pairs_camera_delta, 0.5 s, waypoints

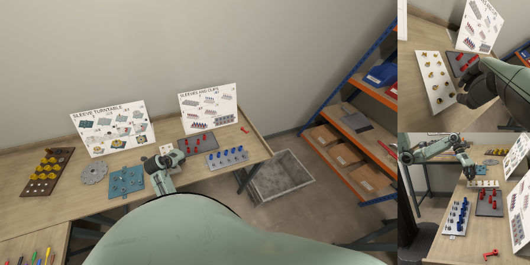R -133 184 876, 2 62 79, 51 -69 52, 15, tips 20 39 148, 31 73 149, 8 73 149, -13 48 79. Base. Head -17 52. Camera 884, 0 -62 -79

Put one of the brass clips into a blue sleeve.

position x=-1 y=+14 z=+13 rotation rx=+0.2 ry=-1.3 rz=+0.1 grip=+1 thumb thumb_x=+0 thumb_y=-1 thumb_z=+0 index index_x=+0 index_y=+0 index_z=+1 middle middle_x=+0 middle_y=+0 middle_z=+0 ring ring_x=+0 ring_y=+0 ring_z=+1 | base forward=+0 left=+0 turn_left=+0.0
